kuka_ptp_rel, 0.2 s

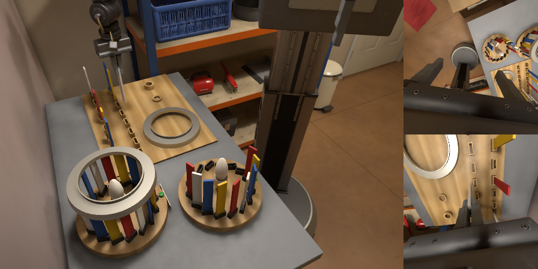R joints 82 122 -111 115 -63 -7 -140, 94 -642 218, 0 -1 -100, 64 -77 1, 5. L joints 148 -6 -130 99 -33 50 -160, 456 -1 546, 0 0 -100, 0 -100 0, 110. Torso joints 932. Base. Camera 954 -221 759, -72 -10 -68, -14 99 0

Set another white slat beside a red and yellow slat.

R: PTP_REL {A1 0.51, A2 -4.82, A3 1.53, A4 8.17, A5 -3.22, A6 -3.22, A7 8.78}
R: GRIP(0.0)
L: PTP_REL {A1 -0.36, A2 0.07, A3 0.15, A4 0.36, A5 -0.17, A6 -0.63, A7 0.09}
SET_torso({t1 3.6})
